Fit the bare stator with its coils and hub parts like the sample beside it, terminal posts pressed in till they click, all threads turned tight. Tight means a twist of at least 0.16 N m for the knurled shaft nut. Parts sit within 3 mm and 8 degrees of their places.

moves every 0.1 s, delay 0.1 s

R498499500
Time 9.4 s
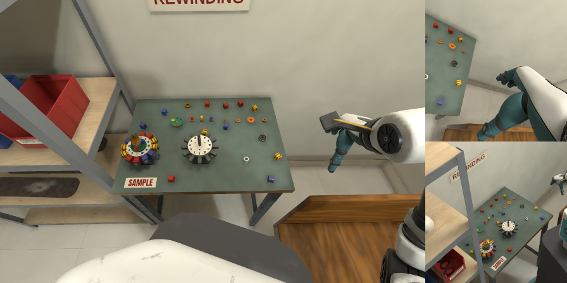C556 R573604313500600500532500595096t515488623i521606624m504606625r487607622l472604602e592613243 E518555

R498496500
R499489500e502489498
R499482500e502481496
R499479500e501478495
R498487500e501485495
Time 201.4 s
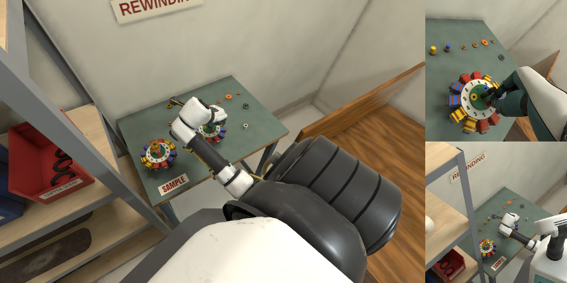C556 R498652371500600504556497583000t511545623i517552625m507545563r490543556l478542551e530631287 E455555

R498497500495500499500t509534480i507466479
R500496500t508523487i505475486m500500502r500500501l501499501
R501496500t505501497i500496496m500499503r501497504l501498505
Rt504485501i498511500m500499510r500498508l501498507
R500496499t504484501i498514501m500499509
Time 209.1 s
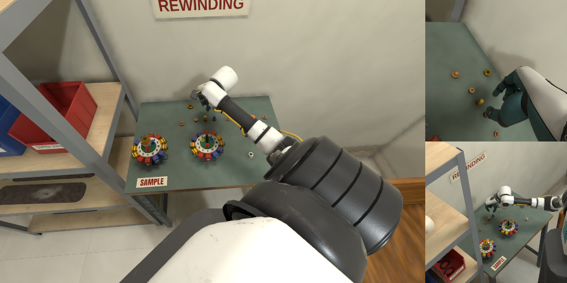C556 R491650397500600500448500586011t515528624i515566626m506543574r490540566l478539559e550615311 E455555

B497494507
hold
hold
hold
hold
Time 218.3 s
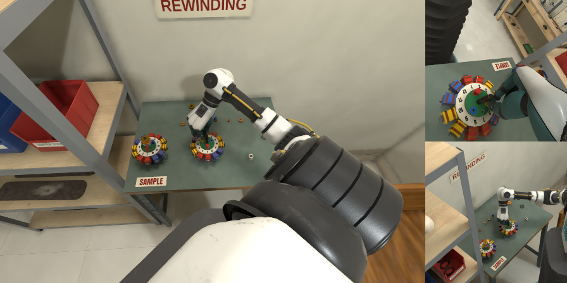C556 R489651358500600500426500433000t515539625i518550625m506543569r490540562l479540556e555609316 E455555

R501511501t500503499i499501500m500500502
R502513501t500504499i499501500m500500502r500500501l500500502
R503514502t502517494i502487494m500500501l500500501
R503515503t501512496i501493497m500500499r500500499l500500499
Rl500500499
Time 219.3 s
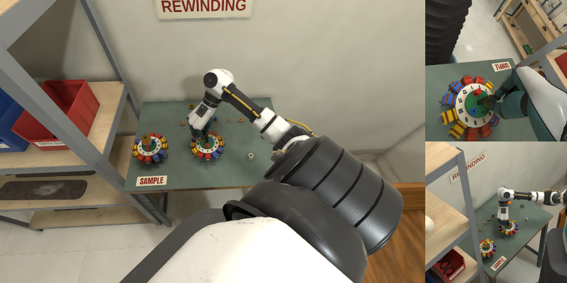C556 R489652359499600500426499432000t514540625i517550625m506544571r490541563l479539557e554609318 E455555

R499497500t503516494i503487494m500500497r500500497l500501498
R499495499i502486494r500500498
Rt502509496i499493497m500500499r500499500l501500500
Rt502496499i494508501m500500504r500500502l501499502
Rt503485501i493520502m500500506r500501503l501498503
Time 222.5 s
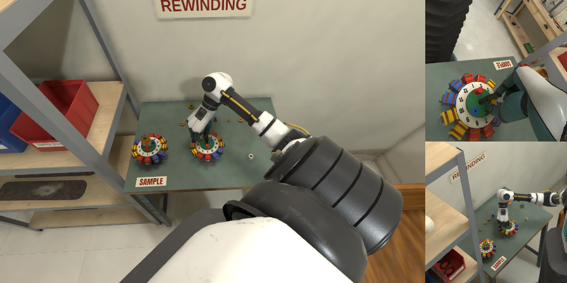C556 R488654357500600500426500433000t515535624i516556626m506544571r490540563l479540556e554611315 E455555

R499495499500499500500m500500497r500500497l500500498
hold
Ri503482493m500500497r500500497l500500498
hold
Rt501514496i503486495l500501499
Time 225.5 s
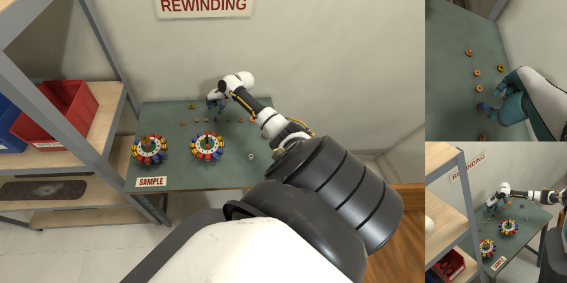C556 R502666404501600500416501554012t515527624i515566625m507543574r490541566l479539559e552608319 E455555

hold
hold
R500499499
hold
R500498498
hold
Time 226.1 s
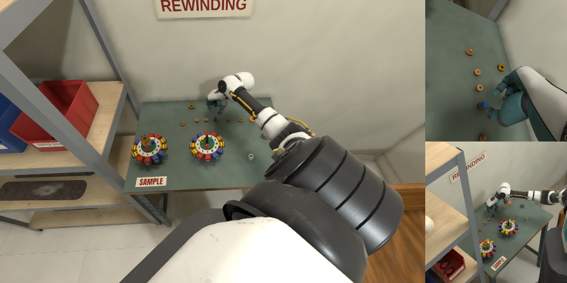C556 R502666404501600500416501554012t515527624i515566625m507543574r490541566l479539559e552608319 E455555

hold
R500507499
R500515500501500501500
R499517499
R500514499t500502500i500498500
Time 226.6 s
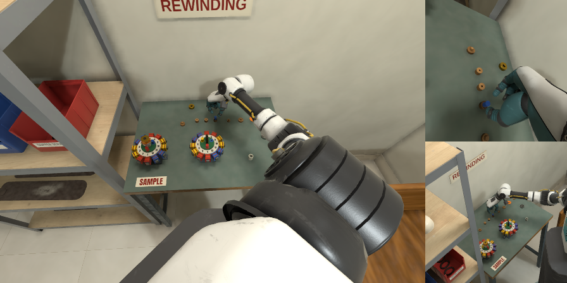C556 R503671404500600500416500554012t515527624i515566625m507543574r490541566l479539559e550610318 E455555

R500509499t500505499i500497499r500500499
R500504499t500505500i500497500r500499500
Ri500497500
R499500499t500503501i500498501
Rt500503500i500497500
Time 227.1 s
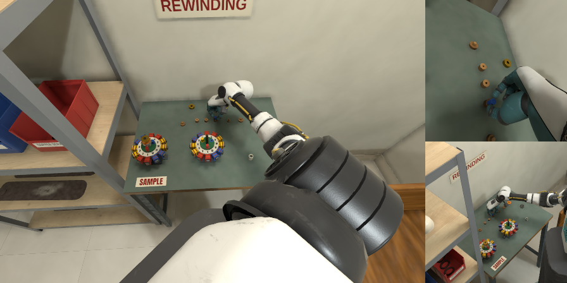C556 R503675404500600500416500554006t515532624i516563625m507543574r490540566l479539559e548611318 E455555

Rt499504500i500496500r500501500
Rt499505500i500495500
R500497498
R500495498t500503499i500498499
R500493499t501508497i501493497m500500499r500500498l500500499
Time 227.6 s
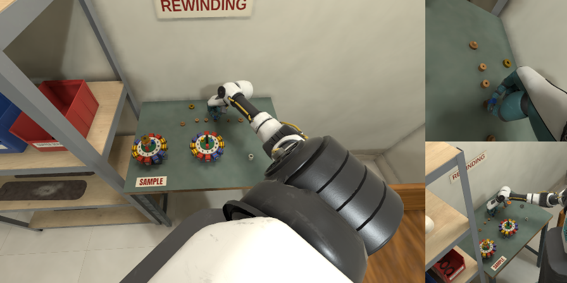C556 R502675404500600500416500554001t515536625i515560626m507543574r490540566l479539559e548611318 E455555

R500487499t502513495i502488495m500500497r500500497l500500497
R500479498t502514495i502487495
R500465491500503500500t502514495i502487496m500500497r500500497
R498455482499505500500m500500497r500500497l501501498
R497457473500508500500m500500497l501501498
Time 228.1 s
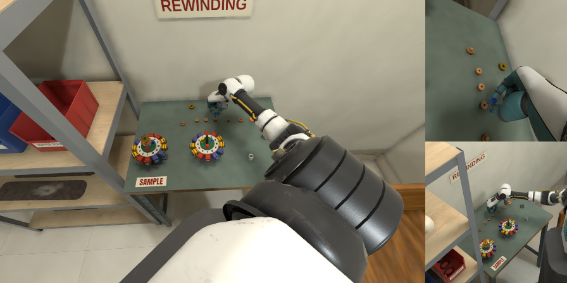C556 R503664402500600501417499556000t515537624i516559625m507543570r490540562l479539556e559607316 E455555

R497465467500510500500m500500497r500500497l500501498
R496474463499511500500
R495480462499512500500m500500497r500500497l500500498
R494485459499513500500
R494489456499514500500m500500497r500501498l500501498
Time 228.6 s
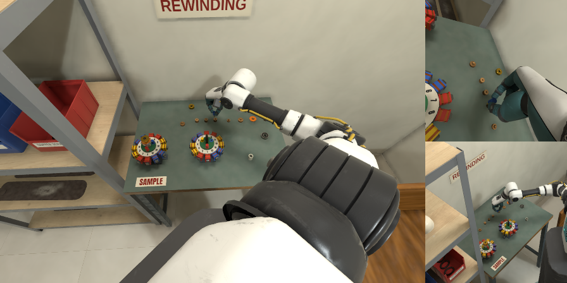C556 R501650387500600501428500569000t515537624i516559625m507544567r491540559l479541554e574599312 E455555

R494494450499516500500
R494499447500517500500
R495504455500515501500m500501498r499501499l500501499
R496507468500511500500
R497506484
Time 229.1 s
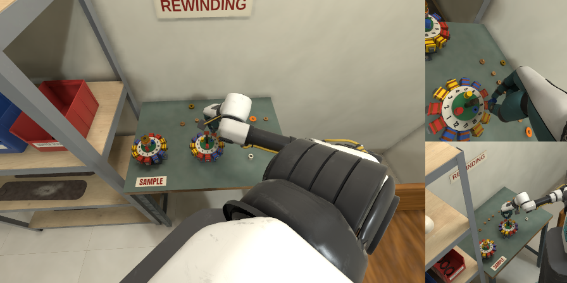C556 R498648361499600501451499587000t515537624i516559625m507544563r490542557l478542552e577610294 E455555

R497502495499502500500r500502499
R498500501499500500500
hold
hold
R499501498504500502500
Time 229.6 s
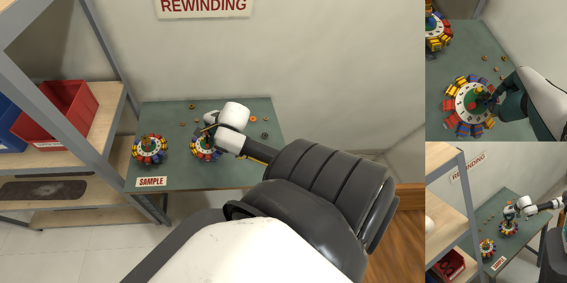C556 R498649358500600500453500589000t515537624i516559625m507545563r490543556l478542551e576612292 E455555

R500504497506500503500
R500505498505500502500
R499504499502500501500
R499503500
R499503500
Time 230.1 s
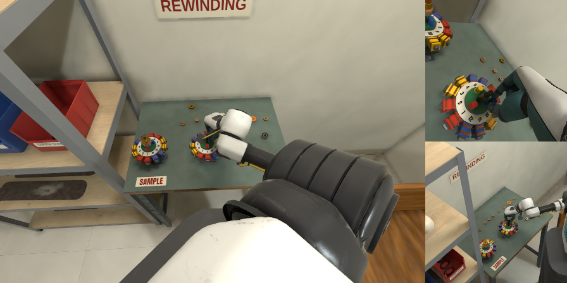C556 R498652358497600506454493588000t515537624i516559625m507545563r490543556l478542551e576613287 E455555

hold
R498500500
hold
hold
hold
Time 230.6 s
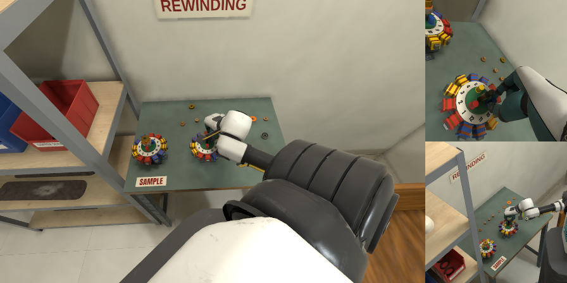C556 R498652358497600506454493588000t515537624i516559625m507545563r490543556l478542551e576614286 E455555

hold
R498499500
R497499501
hold
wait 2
R498501500
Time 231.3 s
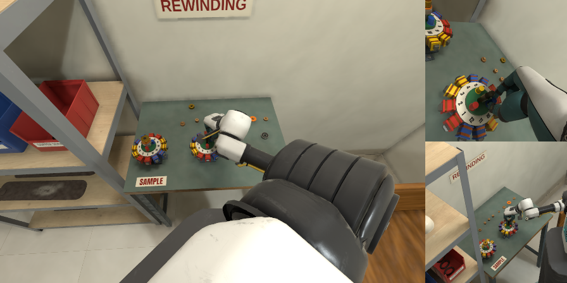C556 R498652359497600506454493588000t515537624i516559625m507545563r490543556l478542551e575614286 E455555

R498503500
R498504500
R498504500
hold
hold
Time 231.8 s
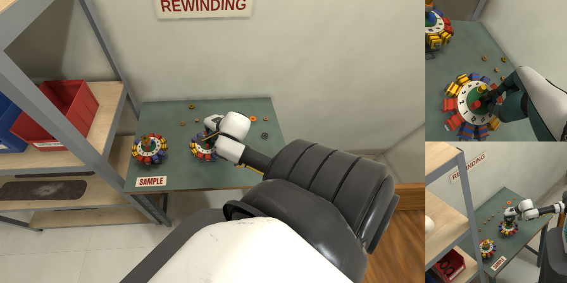C556 R498654359497600506454493588000t515536624i516558625m507545562r490543556l478542551e574616285 E455555

Rt502511497i502491497
Rt501504499i501497499
R498499501t500499500i500501500
Rt500497500i499504500
Rt500496500i499505500
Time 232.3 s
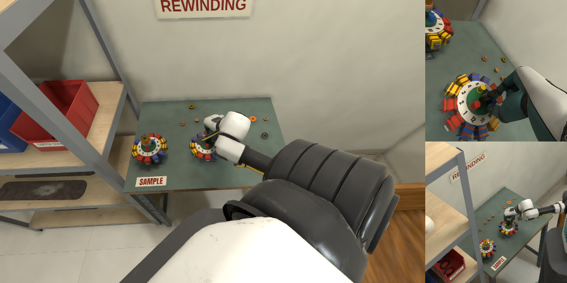C556 R498654359497600506454493588003t515534625i516558625m507545562r490543556l478542551e574616285 E455555

Ri499504500
hold
Rm500500502r500499501l500499501
Rt500499500r500499502l500500503
Ri500501500m499500505r500498506l500499504
R499498499m500497506r500499504l501498506
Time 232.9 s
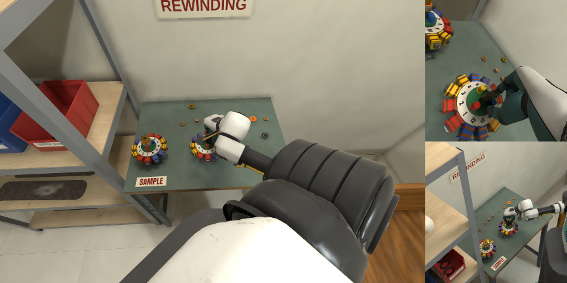C556 R498654359497600506454493588008t515531625i515563625m507544564r490543557l478542552e574616285 E455555

R499491499497500498500m500499508r500498506l501498503
R499485499494500496500m500500505r500499505l500499502
R498488500495500497500m499501504l500500502
R498495500
Rm500500502r500500501
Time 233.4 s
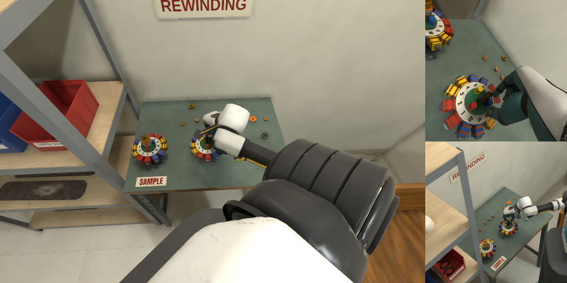C556 R498650358500600500454500589009t515530625i515564625m506543573r490540565l478540558e574613290 E455555

Rl501499501
Rt500506500i500496500
hold
Rt500506499i500496500
Rt500506499i500495500
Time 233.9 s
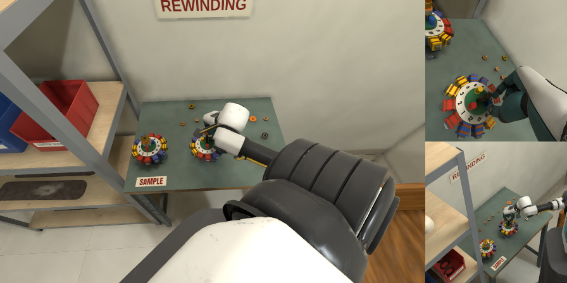C556 R498650358500600500454500589001t515535625i516561625m507543574r490540566l479539559e574613291 E455555

Rt500505500
Ri500495500
Rt500503500i500495500
Rt500504500i500495500
Rt500501500
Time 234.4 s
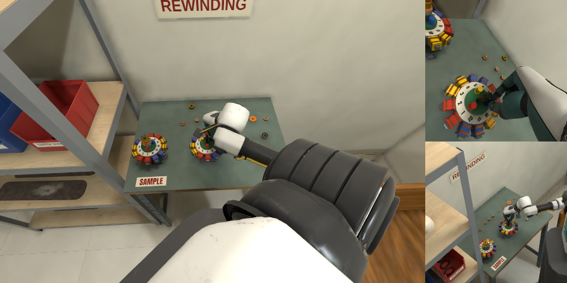C556 R498650358500600500454500589000t515541624i516554626m507543574r490540566l479539559e574613291 E455555

Rt501512496i502489496m500500499r500500499l500500499
Rt503526489i505475488m500500497r500500497l500500498
Rt504530485i506472484l501500497
Rt503521491i504480491m500500497r500500497l501501497
Rt502511496i502490496m500500497r500500497
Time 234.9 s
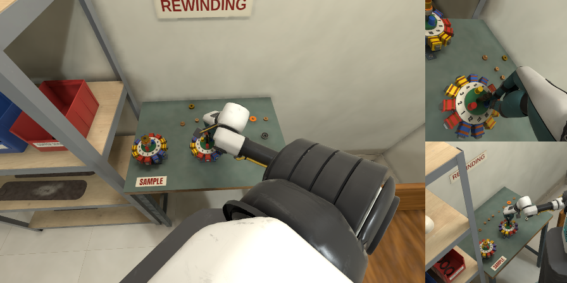C556 R498650358500600500454500589000t513544624i517552625m507543571r490540563l479540556e574613290 E455555

R499501499t502502499i501498500m500500497r500500497l500500498
R500503498i501498499m500500497r500500497l500500498
R501505497t501502498m500500497r500501498l500500498
R501506498m500501498l500501499
R501508498t502510496i502490496m500501500r499501500l500501500
R502511498t504525489i505475488
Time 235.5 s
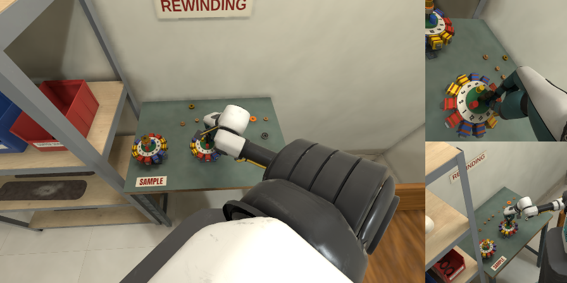C556 R498652358499600501453499588000t514542623i517553626m507544566r491541559l479540554e575614289 E455555

R503513498t506537479i508464477m500500499r499501499
R504515497t507537478i508462475m500500498r500501498l500500498
R505518497t507537478m500500497l500501498
R506520497497501498500r500501498
R506521497m500501498r500501498l500501499
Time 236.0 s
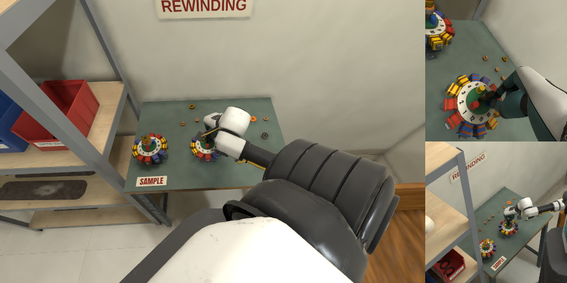C556 R498652359498600503453496588000t513545623i516553625m507544565r490542558l478541552e575614289 E455555

Rt508537478i509462475l500500499
Rr500501499
hold
R505519497t507535480i508464478
R503509498t506529485i506469483
R501500499t506526488i506472486
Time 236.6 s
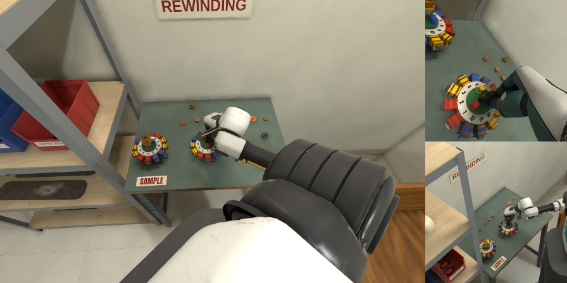C556 R498652359499600502453498588000t512546623i517553626m507545563r490543556l478542551e575614290 E455555

R500496500t506522490i505475488
R500495499t505521491i504476489
R499495498t505512494i503485493m500500502r500499502l501500501
Rt504496499i500500498m500500504r500496504l501498505
Rt503485501i498511500m500498509r500498508
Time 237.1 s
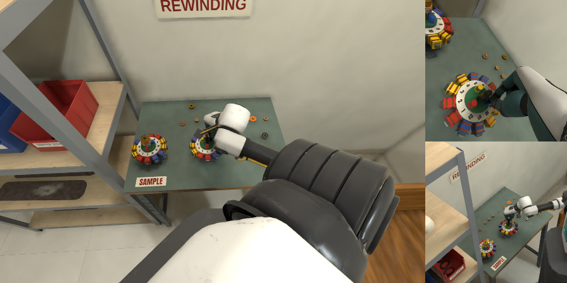C556 R498651358500600500454500589000t512545623i518552626m507545564r490542557l478542552e575613290 E455555

Rt502485501i498512500r500499507l501498506
Ri498510501m500498505r500500505l500499504
Rm500500502
Rm500500502r500500502l500500502
Rr500500501
hold
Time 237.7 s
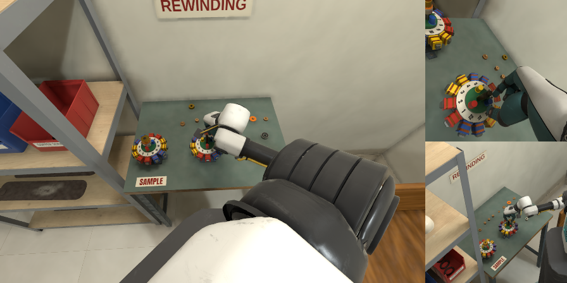C556 R498650358500600500454500589010t515529624i515565626m507543574r490540566l479539560e575613290 E455555

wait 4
R498504501
R497508503
R497508502
R498505500t500504500i500494500
R499503500
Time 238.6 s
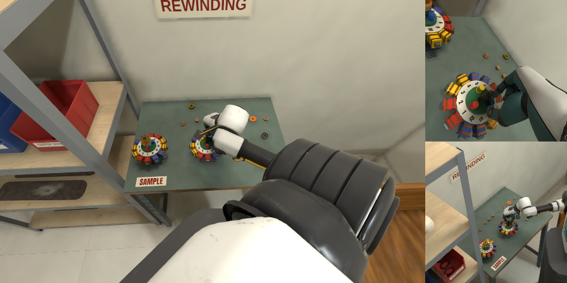C556 R498654358500600500454500589010t515529624i515565626m507543574r490540566l479539560e573616288 E455555

R499502500t500504500i501494500
Rt500504500i501494500
Rt500504500i501494500
Rt501500500i500497499
Rt501506498i501492497m500500499r500500499l500500499
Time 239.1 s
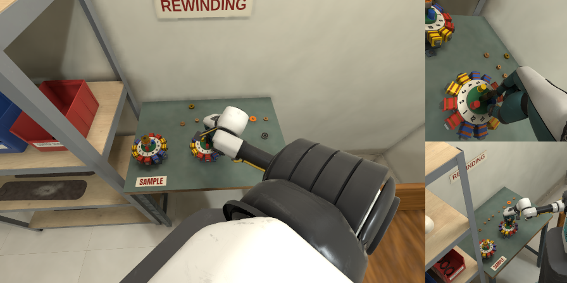C556 R498654359500600500454500589002t515533625i516557627m507543574r490540566l479539560e572616288 E455555

Rt501513495i502486494m500500497r500500497l501500497
Rt502517494i503483493
Rm500500497r500500497
R499497499t502517494i503483493m500500497r500500497l501500497
R499495499m500500497
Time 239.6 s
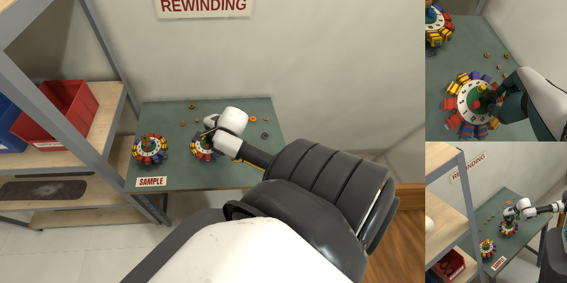C556 R498655359500600500454500589000t515535624i516556625m507543571r490540563l479539557e572616288 E455555

Rm500500497r500500497
Rm500500497r500500497l500500498
hold
Rm500500497r500501497l500501498
Rt501512496i502487495r500501499
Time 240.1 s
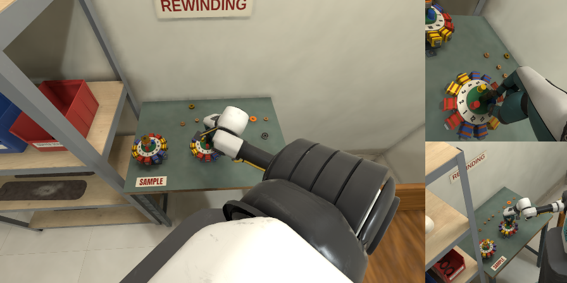C556 R498654358500600500454500589000t515535624i516556625m507543566r490540559l479539553e572616287 E455555

R498498499t501504499i501496499m500500501r500500501l500500501
R498499499t500499500i500501500
R499499499t500497500i499503500
Rt500495500i499505500
R499499500t500493500i499509499m500500502r500500502l500500502
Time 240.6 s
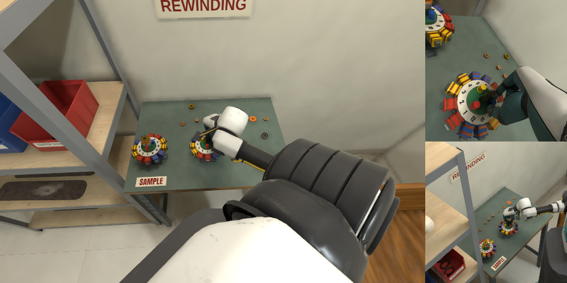C556 R498654359500600500454500589004t515532624i516558626m507544567r491540560l479539554e572616288 E455555

R499496500t500497500m500499504r500501503l500500503
R499490499i500504500m500498504r500500504l500500503
R500485498500502500500t501497500i500505500m499499503r499501503l500500503
R508484496497511501500m499500502r499500502
R517487493494520502500i500503500r500500502l500500502
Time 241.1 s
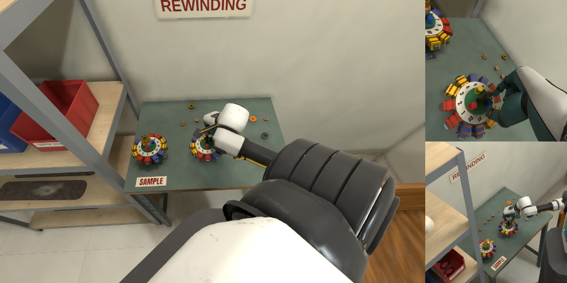C556 R498650358499600500456500590013t515527624i515567625m506542571r490540564l478539558e574614290 E455555

R523495491493527503500t500498500m500501502r500500502
R525504491494531503500
R526508491496532503500
R525508491498532504500m500501501
R526507493500532504500
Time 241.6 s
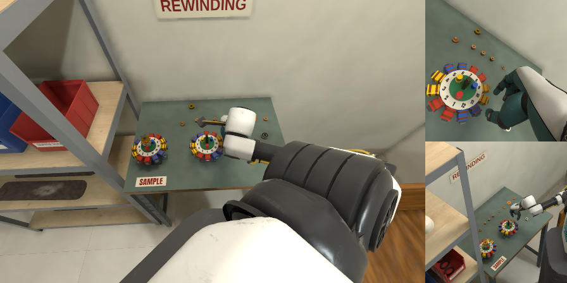C556 R512651353489599493512509599017t515524624i515570625m506543573r490540566l478539559e585602292 E455555

R528507494501533504500
R529507494503532504500
R528507495505532504500
R529507496508532504500
R530509496509531504500
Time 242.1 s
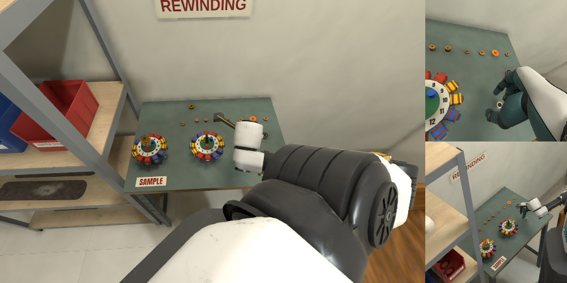C556 R528655351481598509564505576018t515524624i515570625m506544574r490540566l478539559e590599286 E455555

R532516495510530504500
R530523494511527503500
R518528493508518502500
R506527493503508500500
R498516496500502500500
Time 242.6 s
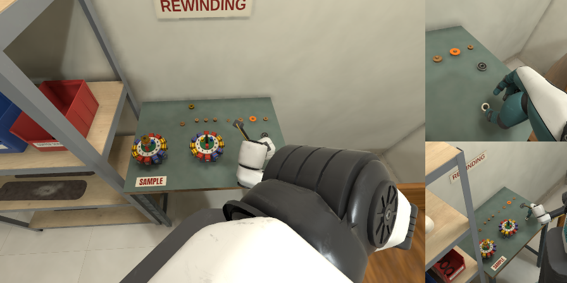C556 R540667349484594530588500547018t515524624i515570625m506544574r490540566l478539559e584610269 E455555

hold
R498500500
hold
R499500501
R498507505
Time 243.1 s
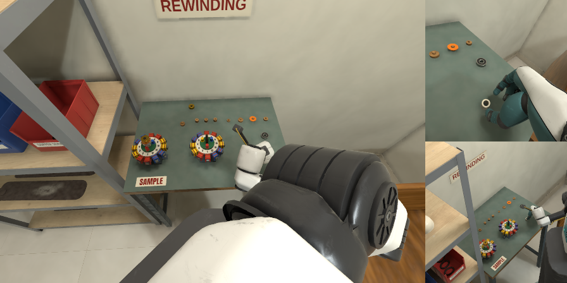C556 R540669348484594530588501547018t515524624i515570625m506544574r490540566l478539559e583611268 E455555

R498514509501500499500
R498517508
R498515504
R499510501t500504499i500496499l501500500
R499504500t500504500i500496500
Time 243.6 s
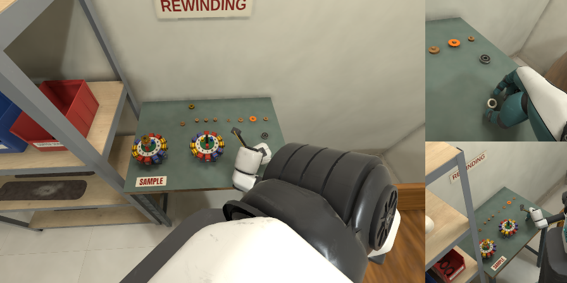C556 R540677351485594530588499547017t515524624i515569625m506544574r490540566l478539559e578616266 E455555

R499501500
R498501500t500502501i500497501
Rt500503500i500496500
Rt500503500i500495500
Rt500504500i500494500
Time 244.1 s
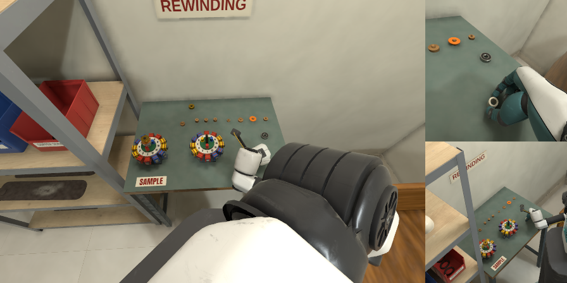C556 R540678351484594530588500547009t515529624i516563625m506544574r490540566l479539559e577616266 E455555

R499498500t500504500i500495500
R499495500t500502499i500497499
R499490500t500508497i501491496m500500498r500500498l500500499
R495470500500499500500t501515495i502485494m500500497r500500497l500500497
R490450501500497500500t502517495i503485495
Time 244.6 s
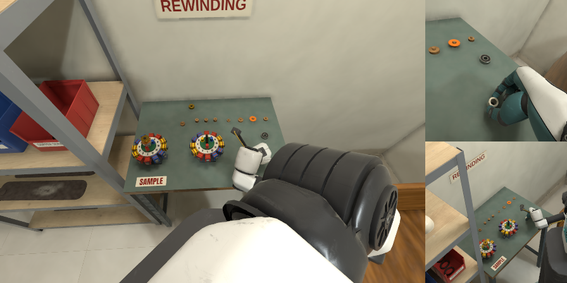C556 R540672351484594531588500547007t515530624i516560625m506544573r490540564l479539558e580614268 E455555

R482442501500494500500m500500497r500500497
R475445502500491500500m500500497r500500497l501501498
R466450503500487500500i502485494m500500497l501501498
R458456504500485500500m500500497r500500497l501501498
R453464504500483500500m500500497l500500498
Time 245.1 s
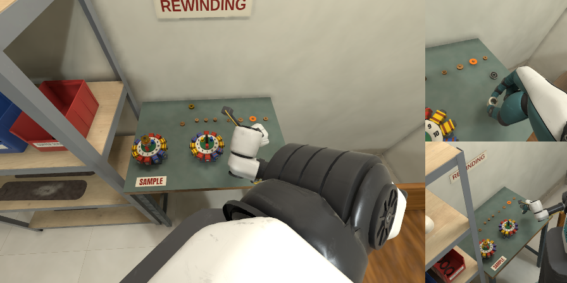C556 R525645353478594527578500563006t515531624i516560625m506544568r490540560l479540555e582610280 E455555

R449473505500481500500m500500497r500501497l500500498
R445483506500479499500
R444492506500479499500i502485495m500500497r500501498l500501498
R452501504500482500500
R466507503501487500500
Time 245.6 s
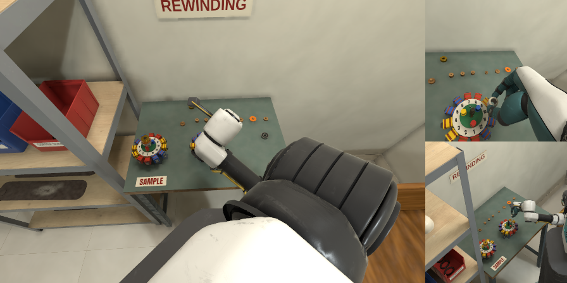C556 R499637355471594517552500585006t515531624i516560625m506544564r490541557l478541552e548630274 E455555

R482506502501493500500m500501499r499501499l500501499
R494501500
hold
hold
hold
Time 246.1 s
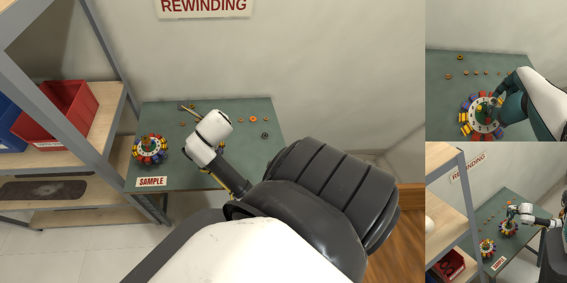C556 R494639356470594516547499589006t515531624i516560625m507545563r490542556l478542551e543632272 E455555

hold
R497499499
R497499498501500499500
R497501499
R498503499
R499504499
